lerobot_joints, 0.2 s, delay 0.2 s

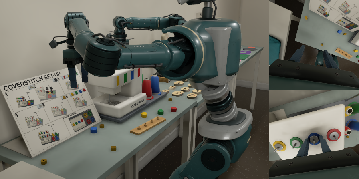R joints 98 31 -92 82 -84 92 -129, 530 -150 255, 1 0 -100, 0 -100 0, 36. L joints 119 79 -102 118 -77 102 -131, 356 357 303, -1 -1 -100, 16 -99 1, 64. Torso joints 376. Base. Camera -363 1148 599, 50 -81 -30, -85 -53 0
{"right_j1.pos": 97.6, "right_j2.pos": 30.9, "right_j3.pos": -92.1, "right_j4.pos": 81.8, "right_j5.pos": -84.2, "right_j6.pos": 92.3, "right_j7.pos": -129.0, "right_grip.pos": 32, "left_j1.pos": 118.7, "left_j2.pos": 79.3, "left_j3.pos": -101.7, "left_j4.pos": 118.0, "left_j5.pos": -76.7, "left_j6.pos": 102.0, "left_j7.pos": -131.2, "left_grip.pos": 58, "t1.pos": 376.3, "forward.pos": 0.0, "left.pos": 0.0, "turn_left.pos": 0.0}

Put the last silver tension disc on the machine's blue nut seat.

{"right_j1.pos": 98.0, "right_j2.pos": 30.7, "right_j3.pos": -91.9, "right_j4.pos": 81.5, "right_j5.pos": -83.8, "right_j6.pos": 92.9, "right_j7.pos": -129.2, "right_grip.pos": 40, "left_j1.pos": 117.9, "left_j2.pos": 79.6, "left_j3.pos": -102.0, "left_j4.pos": 117.7, "left_j5.pos": -77.6, "left_j6.pos": 101.2, "left_j7.pos": -131.9, "left_grip.pos": 53, "t1.pos": 376.2, "forward.pos": 0.0, "left.pos": 0.0, "turn_left.pos": 0.0}
